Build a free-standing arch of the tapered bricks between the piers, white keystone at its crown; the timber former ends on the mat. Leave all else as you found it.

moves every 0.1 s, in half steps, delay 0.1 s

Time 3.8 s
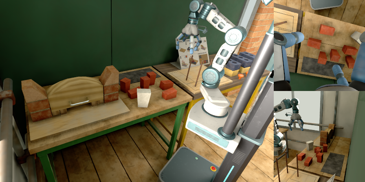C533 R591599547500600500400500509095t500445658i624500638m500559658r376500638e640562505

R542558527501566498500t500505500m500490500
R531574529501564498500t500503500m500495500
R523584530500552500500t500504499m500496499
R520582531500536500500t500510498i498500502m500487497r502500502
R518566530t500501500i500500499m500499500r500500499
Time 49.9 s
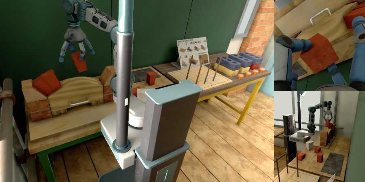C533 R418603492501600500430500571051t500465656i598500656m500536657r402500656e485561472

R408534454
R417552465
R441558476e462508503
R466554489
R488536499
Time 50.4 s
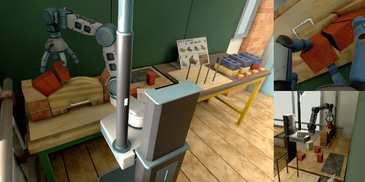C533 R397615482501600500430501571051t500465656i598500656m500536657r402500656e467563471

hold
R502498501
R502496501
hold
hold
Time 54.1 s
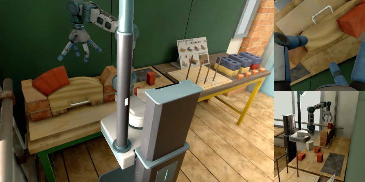C533 R425605496499600500433499574075t500453657i624500638m500547657r376500639e492561473

R599484544501504498500
R600488545501504498500
R601494543501504498500
R601500541499506497500
R600508538
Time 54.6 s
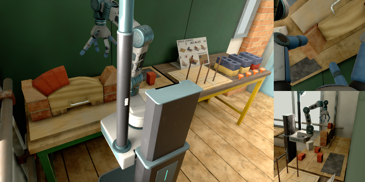C533 R454600509499600500435499576075t500453657i624500638m500547657r376500638e509562470

R600514538500504500500
R600522538500504500500
R599532537501506498500
R593542535e538504480
R587552533501504498500
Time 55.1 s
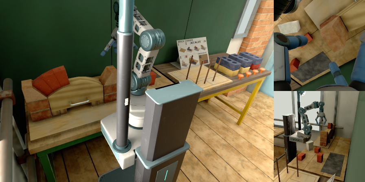C533 R481605520499600500439500579075t500453657i624500638m500547657r376500638e522564464

R573566531501506498500
R554582530501506498500
R546588529500504500500
R553588529500504500500
R565580526501506498500
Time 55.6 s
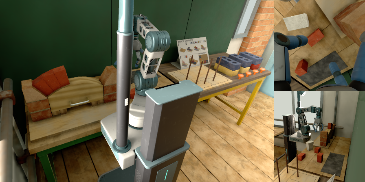C533 R500625528500600499442500581075t500453657i624500638m500547657r376500638e527564462

R576570523503506499500
R587560521503504499500
R593554520501504498500
R593552520501504498500
R593550520501504498500
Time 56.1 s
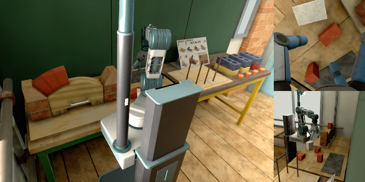C533 R521643534500600499445500584075t500453657i624500638m500547657r376500638e529562465

R596548520503504499500
R596548520503504499500
R596548520501506498500
R597546521
R597546521501504498500
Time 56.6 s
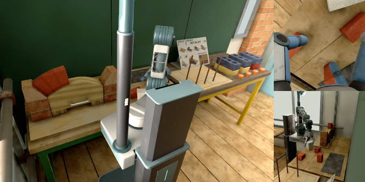C533 R544655539499600500448500585075t500453657i624500638m500547657r376500638e536561475

R598546519
R596546520501502498500
R594546519501504498500
R581542517
R560534512
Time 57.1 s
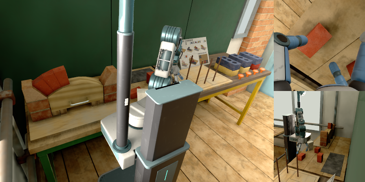C533 R573669544499600499451500587075t500453657i624500638m500547657r376500638e549565489

R536522508
hold
hold
hold
R499504502t500501500m500499500
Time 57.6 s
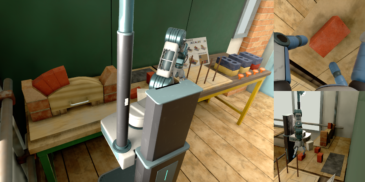C533 R582674546500600500451500587075t500453657i624500638m500547657r376500638e554568494

R499522502t500503500m500496500
R499540502t500509498i498500502m500485497r502500502
R499548502t500504499i499500500m500494499r500500499
R500548500t500499501m500502501
R498544499i501500499
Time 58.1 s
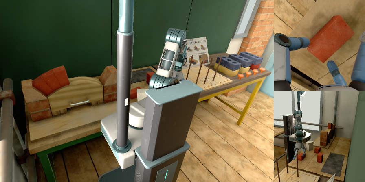C533 R582681546500600500451500587060t500459656i623500639m500538656r377500639e556570498

R500538500m500505501
R500524500t500499500
hold
hold
hold
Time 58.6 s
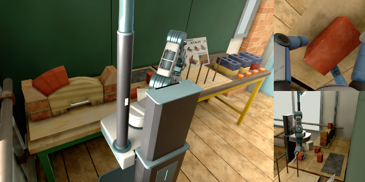C533 R582690546500600500451500587070t500455658i624500638m500544657r376500638e558573502

R500500500t500506500m500494500
R500502500t500512500m500488500
Rt500512500m500488500
R500502500t500503499m500495499
R500502500t500509496i498500502m500485494r502500502
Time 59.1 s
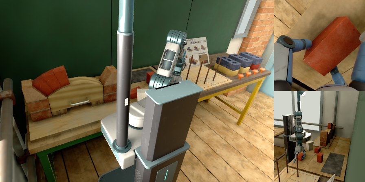C533 R582690546500600500451500587052t500465658i624500638m500536658r376500638e558573502

R500504500t500518492i495500504m500472487r505500505
R500502500t500523490i493500506m500466483r507500506
R500496500i493500506m500467484r507500506
R500478500i493500505r507500506
R500456500i493500505r507500505
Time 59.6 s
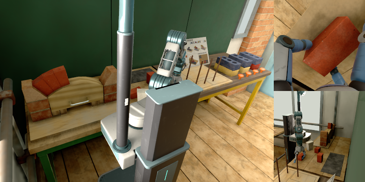C533 R582690546500600500451500587049t500466656i617500645m500535657r383500645e558573502

R500442500i493500505r506500504
R500436500i493500505r505500503e492482465
R500436500i493500505r506500504e492484465
R498438499i495500503r507500504e488486472
R488448499t500521491i499500501r506500504e483486476
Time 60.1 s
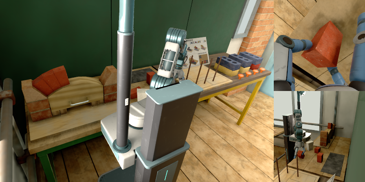C533 R582676546500600500451500587049t500466656i607500651m500535657r391500650e555568494

R473458496
R451464490
R432462489i502500498r500500499
R414460484
R403458482
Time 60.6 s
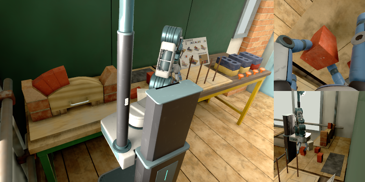C533 R572665545500600500451500587049t500466656i606500652m500535657r397500654e547564487

R400456479i502500499r504500502
R399454481r506500503
R400454482
R400454482
R400454482
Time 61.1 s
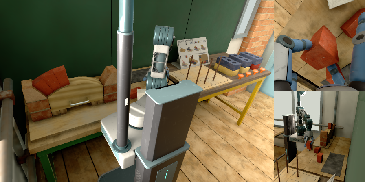C533 R543653539501600500451500587049t500466656i609500650m500535657r402500655e535561473

R400452479
R402450481
R403448479
R404442480
R410436479
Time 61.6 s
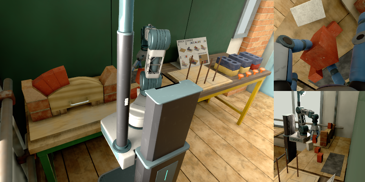C533 R516640533501600500451500587049t500466656i609500650m500535657r403500656e528563463

R418428478e495506494
R429418476499498502500e497504498
R444410471
R453410470
R441422469
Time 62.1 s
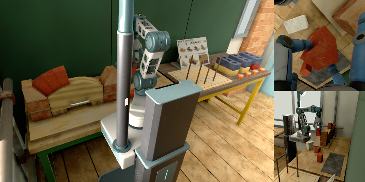C533 R498622527500600500451500587049t500466656i609500650m500535657r403500656e527565461

R421438467
R403456467
R397470470
R394484473
R393494475
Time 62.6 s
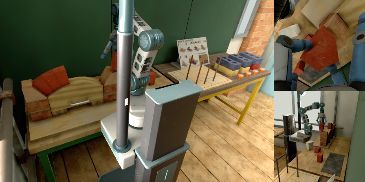C533 R474607518501600500451500587049t500466656i609500650m500535657r403500656e519564464

R394510478
R399528481
R414554487
R435572492
R466568496
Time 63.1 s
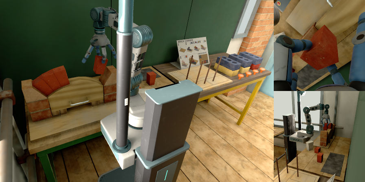C533 R450614512501600500451501587049t500466656i609500650m500535657r403500656e506562470

R487552498
R496528499
hold
Rt500521492m500466483
hold
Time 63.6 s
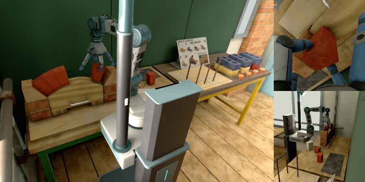C533 R445626512500600500451500587049t500466656i609500650m500535657r403500656e505562471

R503498502
R514504507
R524510514
R527514517
R526514515
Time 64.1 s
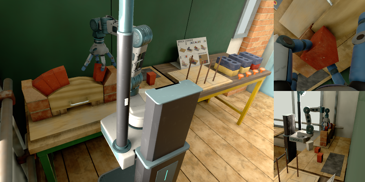C533 R448627513500600500451500587049t500466656i609500650m500534657r403500656e506562471

R525508513
R524504511
R514508507
R503512502
R497514498
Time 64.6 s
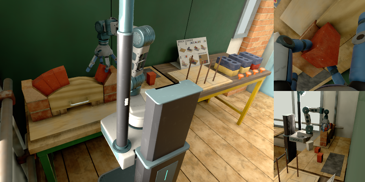C533 R453631517500600500450500587049t500466656i609500650m500535657r403500656e509562470

R493516495
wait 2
R502504501t500516494m500474488
Rt500505498m500491497
R500502500t500499500m500501500
R500498500t500497500m500503500
R500484500t500495500m500505500
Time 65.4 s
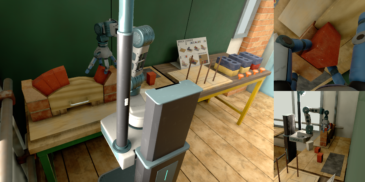C533 R452633516500600500451500587052t500465656i609500650m500536657r403500656e508562471

R500470500t500494500i507500495m500506500r487500493
R501466498t500495501i511500492r482500490
R500470500r480500487
R500482500i509500492r486500490
Rr492500493
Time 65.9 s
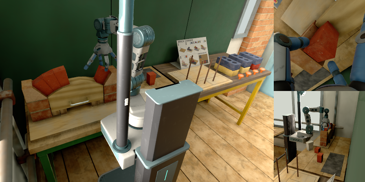C533 R453627516500600500450500587066t500457657i617500644m500542657r387500647e508562470

Ri504500496r494500495
Rr496500496
R500496500t500495500m500505501
R502474497i501500499
R509452494
